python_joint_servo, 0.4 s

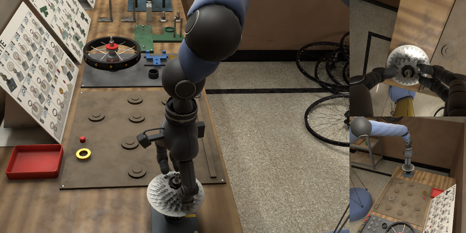R joints -39 136 29 105 -62 27 -104, 734 -446 125, 0 1 -100, -45 -89 -1, 52, tips 0 -38 163, 15 37 163, -15 36 163. Torso joints 586. Base. Camera 1137 -88 728, -58 -53 -62, -70 71 4
arm.servo_j([-0.672, 2.368, 0.509, 1.841, -1.074, 0.478, -1.811])
arm.gripper.move(0.052)
arm.move_thumb(0.000, -0.038, 0.163)
arm.move_index(0.015, 0.037, 0.163)
arm.move_middle(-0.015, 0.036, 0.163)
torso.move(0.586)
base.move(0.000, 0.000, 0.000)

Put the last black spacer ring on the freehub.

arm.servo_j([-0.601, 2.333, 0.512, 1.860, -1.155, 0.506, -1.692])
arm.gripper.move(0.042)
arm.move_thumb(0.000, -0.033, 0.159)
arm.move_index(0.015, 0.032, 0.160)
arm.move_middle(-0.015, 0.032, 0.160)
